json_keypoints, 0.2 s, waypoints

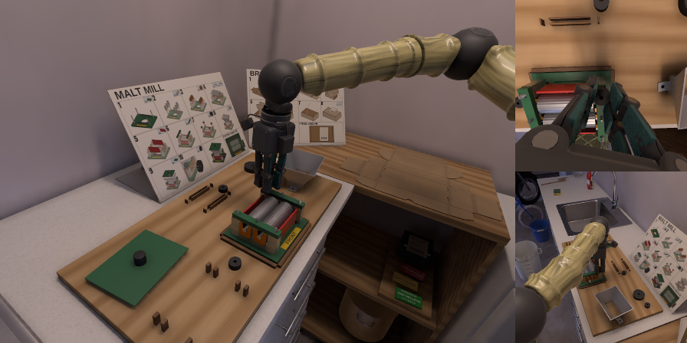R 751 -200 1019, 0 0 -100, -35 -94 0, 20. Base. Camera 519 312 1363, 40 -77 -50, -86 -50 9
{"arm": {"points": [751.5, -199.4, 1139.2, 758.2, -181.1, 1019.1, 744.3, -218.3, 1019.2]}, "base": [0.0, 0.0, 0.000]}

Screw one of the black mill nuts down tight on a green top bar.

{"arm": {"points": [751.4, -198.7, 1137.9, 759.5, -192.3, 1017.9, 744.1, -206.5, 1017.9]}, "base": [0.1, 0.0, 0.000]}
